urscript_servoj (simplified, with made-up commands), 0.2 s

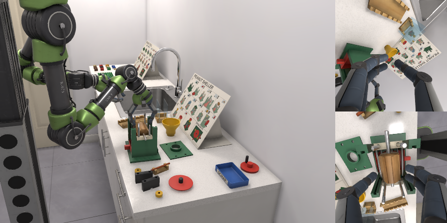R joints -34 -4 127 -23 -91 -149, 412 -49 160, -3 0 -100, -100 9 3, 61, tips 0 -40 146, 12 38 146, -12 38 146. L joints -42 -48 141 -80 -57 -68, 358 171 205, 75 -13 -64, 60 55 59, 13, tips 0 16 146, 12 -15 147, -12 -14 147. Torso joints 774. Base. Camera 124 -1182 709, 31 86 -39, 94 -33 3
right: servoj([-0.5850, -0.0664, 2.2175, -0.3992, -1.5945, -2.5922])
right: rq_move(131)
right: set_thumb([0.000, -0.040, 0.146])
right: set_index([0.012, 0.038, 0.146])
right: set_middle([-0.012, 0.038, 0.146])
left: servoj([-0.7316, -0.8388, 2.4621, -1.4001, -0.9987, -1.1911])
left: rq_move(228)
left: set_thumb([0.000, 0.016, 0.146])
left: set_index([0.012, -0.015, 0.147])
left: set_middle([-0.012, -0.014, 0.147])
set_torso([0.774])
set_base([0.000, 0.000, 0.0000])

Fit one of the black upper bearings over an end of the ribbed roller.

right: servoj([-0.5177, -0.0584, 2.2232, -0.3559, -1.6323, -2.4311])
right: rq_move(168)
right: set_thumb([0.000, -0.028, 0.146])
right: set_index([0.012, 0.026, 0.146])
right: set_middle([-0.012, 0.026, 0.146])
left: rq_move(229)
left: set_middle([-0.012, -0.015, 0.147])
set_base([0.000, 0.000, 0.0002])
